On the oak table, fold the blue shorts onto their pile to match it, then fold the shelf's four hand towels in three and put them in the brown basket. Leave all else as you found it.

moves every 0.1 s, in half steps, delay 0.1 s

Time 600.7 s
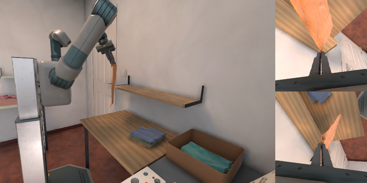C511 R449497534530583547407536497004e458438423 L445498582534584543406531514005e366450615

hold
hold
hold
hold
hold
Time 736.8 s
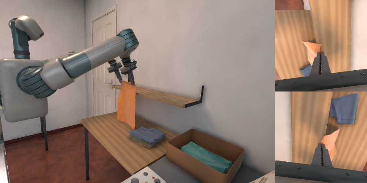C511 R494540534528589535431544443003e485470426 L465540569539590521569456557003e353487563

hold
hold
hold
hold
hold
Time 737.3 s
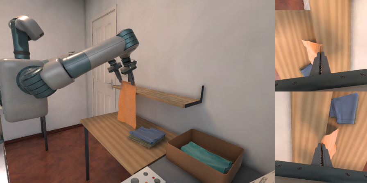C511 R494540534528589535431544443003e485470426 L465540569539590521569456557003e353487563

hold
hold
hold
hold
hold
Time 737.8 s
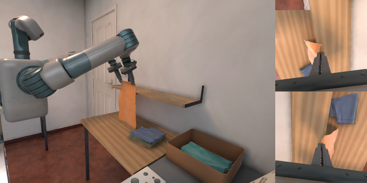C511 R494540534528589535431544443003e485470426 L465540569539590521569456557003e353487563

hold
hold
hold
hold
hold
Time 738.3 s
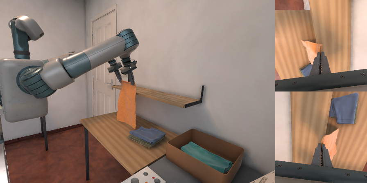C511 R494540534528589535431544443003e485470426 L465540569539590521569456557003e353487563

hold
hold
hold
hold
hold
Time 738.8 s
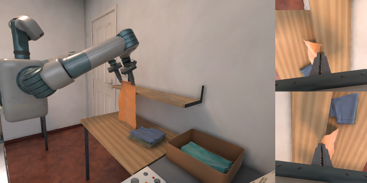C511 R494540534528589535431544443003e485470426 L465540569539590521569456557003e353487563

hold
hold
hold
hold
hold
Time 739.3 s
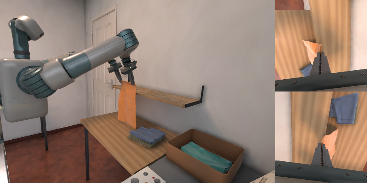C511 R494540534528589535431544443003e485470426 L465540569539590521569456557003e353487563

hold
hold
hold
hold
hold
hold
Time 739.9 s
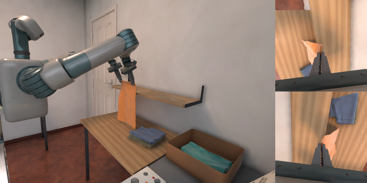C511 R494540534528589535431544443003e485470426 L465540569539590521569456557003e353487563

hold
hold
hold
hold
hold
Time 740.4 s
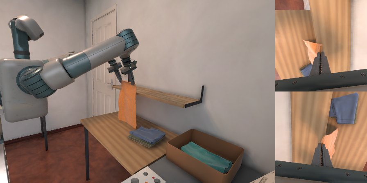C511 R494540534528589535431544443003e485470426 L465540569539590521569456557003e353487563

hold
hold
hold
hold
R487508491 L489508489
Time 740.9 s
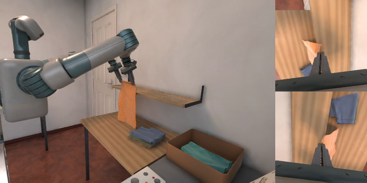C511 R494540534528589535431544443003e485470426 L465540569539590521569456557003e353487563

R477518482e500498498 L478520480
R464526471498500502500e502498494 L468528470500500502500
R457526465496500504500e501498492 L459530465496500504500
R451528457492500507500 L451528459495500508500
R446528454493500509500 L447528456493500509500
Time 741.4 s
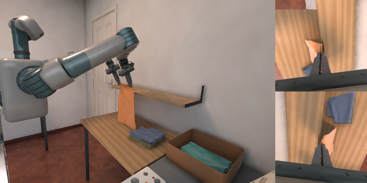C511 R489544530527590534430543442003e485469424 L460544565538590520569457558003e350488565

R444530452491500511500 L444530452491500511500
R442536452491500511500 L442536452491500511500e483508509
R442544452489500513500 L442544452489500513500e487510509
R442554452487500515500 L442554452487500515500
R444564452485500517500e511522507 L442564452485500517500
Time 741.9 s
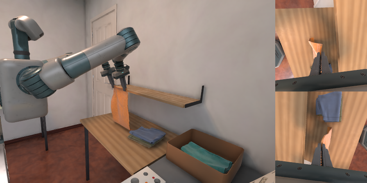C511 R477552520520594528427533440003e487469421 L448552555531594515572466560003e345489567

R444570452485500517500 L444570454485500517500
R444572454485500517500 L444572454485500517500
R444570454485500519500 L444570452485500519500
R444570454484500521500 L444570454484500521500
R446570454482498521500e515544517 L446570454482500521500e507536508
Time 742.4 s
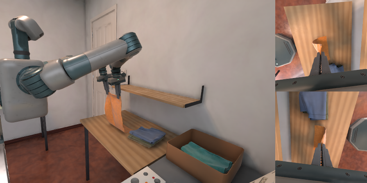C511 R466567511508598518424518438003e489475422 L436567546519598505576482563003e343495570

R446572454482498521500e514546521 L447570456480500522500
R447572456482500521500e514548521 L447570456480500524500
R447572456482500523500e514554521 L447572456480500524500
R451568459482500523500 L451568457482500521500
R466546470487500517500 L466548470487500515500
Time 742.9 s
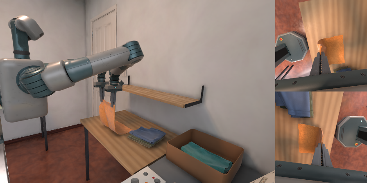C511 R455583502492600505423497436003e492484425 L425583537503600491577503564003e344503571

R483524483493500509500 L481524483
hold
hold
R498498498
hold
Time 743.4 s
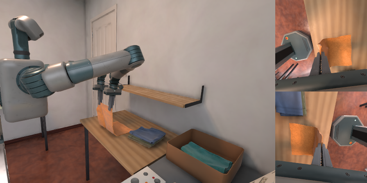C511 R452587499487599500423490436003e494489427 L422587534498599487576510564003e344508572

hold
hold
L500498498
hold
hold
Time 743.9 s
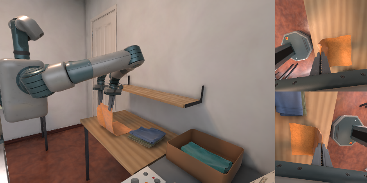C511 R452587499487599500423490436003e494489427 L422587534498599487576510564003e344508572

hold
hold
hold
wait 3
R483520485496500504500 L483522485496502504500
R468544472494500506500 L468544472493502509500
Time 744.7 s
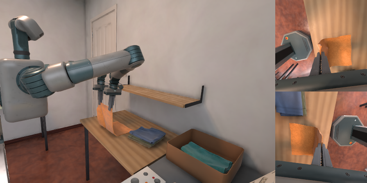C511 R452587499487599500423490436003e494489427 L422588534498599487576510564003e345508572

R459562463491500511500 L457560463491502511500
R457564461491500511500 L455560461491500513500
R459558463491500511500e507542514 L455558461491500513500e504536502
R461554463493500511500e505538512 L457556461491500511500
R463550465493500509500 L461550463493500509500
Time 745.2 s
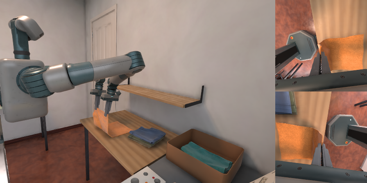C511 R444599493480598495424482437003e495496429 L415599527491598482576519562003e344515573

R463548465493500509500 L461548465493500509500
R468546470493500509500 L466546468493500509500
R476546478495500508500 L474546476492500507500
R489546489494500506500 L489546487494500506500
R504548500496502504500 L502546500
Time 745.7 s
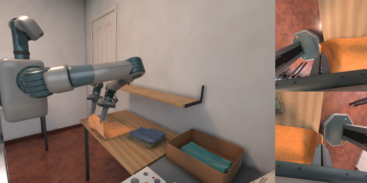C511 R437609486474596490426474438003e496504431 L408609521485596476575527561003e344522573

R517548513496502504500e499544516 L515548511498500504500
R528548520e499542514 L523548518498500504500
R532546526498500502500e497540516 L530546524
R534544526498500502500e495544518 L532544526498500502500
R534542528498500502500e497544514 L534542528498500502500
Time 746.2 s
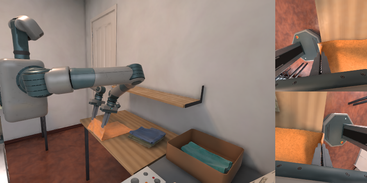C511 R441620489471595488426470440003e496512433 L411620523481595474574531560003e348529571

R534540530498500502500e495546516 L534542528498500502500
R536540531498500502500e493546519 L536540529498500502500
R538540529498500502500e491542521 L536538529498500502500
R536534529498500502500 L536534529
R534530530498500502500 L534530530498500502500e535524479
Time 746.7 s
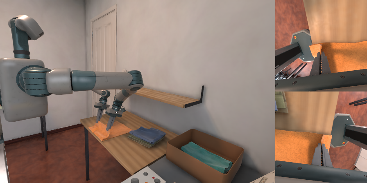C511 R449629495469594486427467440003e495521436 L418629529479594472573534560003e355536568

R530524528498500502500 L532526526
R528524524498500502500 L530522524498500502500
R528520522498500502500 L528520522498500502500
R526520520498500502500 L526518520498500502500
R523516518498500502500 L521518518498500502500
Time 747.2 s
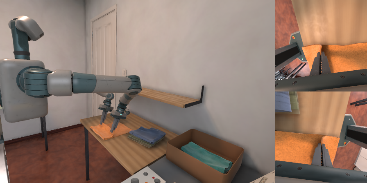C511 R456635501467593484428464441003e493528440 L426635535478593471572536559003e362540564

R519514517498500502500 L519514517498500502500
R513508511 L513508511
hold
hold
hold
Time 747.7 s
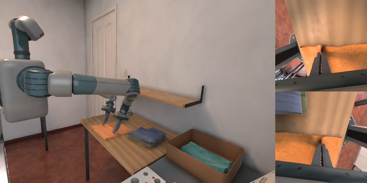C511 R460638504466592483429462441003e492532442 L429638538476592469572538558003e366544560

hold
R502498502504500498510 L502498504504498498510
R506496506506500494521 L508496505508498493521
R513494507509500487500 L511494509511498489500
R515492509513500485516e504472496 L513492509513500485516
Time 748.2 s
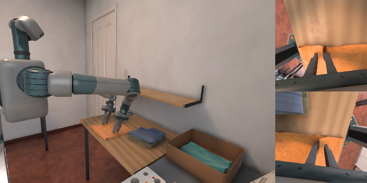C511 R461638505468593485428465440024e492531442 L431638539478593472572535560024e366543561

R515490509515500481500 L513490511515500481500
R515490509517500481518 L515488511517500481518
R515490511516500479500 L515490509517500481500
R519490511516500479518 L517490511519500481518
R519492511516500479500e505482492 L517492511519500481500
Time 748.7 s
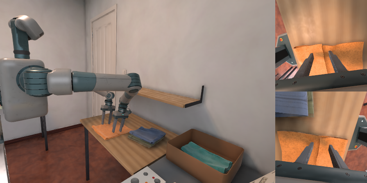C511 R464636507481598495424482437073e493524440 L434636541491598483575518563073e362539564

R519492511514500479500e507496487 L517492511517500481500e491482509
R513494507511500485500 L511494507513500487500
hold
R502498500
L498498500500500498500
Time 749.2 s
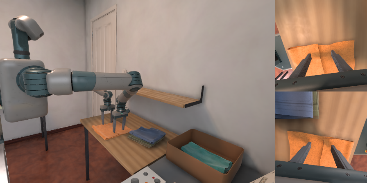C511 R467635509492600503423496436076e494522438 L437635543501600492577504564076e359535566

hold
hold
hold
hold
L500500498
R500508500 L502510502
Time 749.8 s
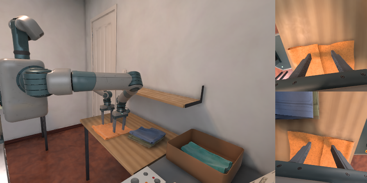C511 R468635509492600503423496436076e494522438 L436635543501600492577504564076e359535566

R502518502 L504520504
R502524502 L502526502
R500526500 L500528500
R498522500 L498526498
R498516500 L498520498
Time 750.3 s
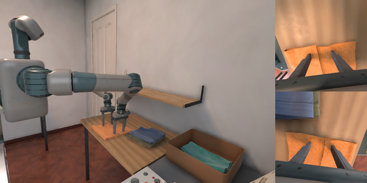C511 R468639509492600503423496436076e494524439 L437640544501600492577504564076e360538565

R498512500 L498516498
L498514498500502502500
R498508500 L498510498
R498506498
L498508498
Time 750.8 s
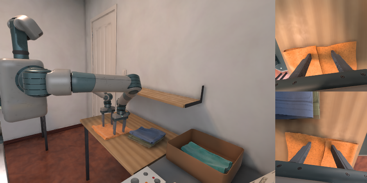C511 R468640509493600503423496437076e494526439 L437640544501600493577504564076e360539565

R498508498498500500493 L498508498500500500493
hold
R498506498500500500493
L498506498498500500493
R498506498500500502493
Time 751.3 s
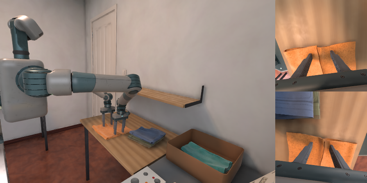C511 R468640509493600503423496437064e494526440 L437640544501600493577504564063e360539565

L498508498498500500493
R498506498498500502493
L498506500498500502493
R498506498498500500493
L498508498498500502493
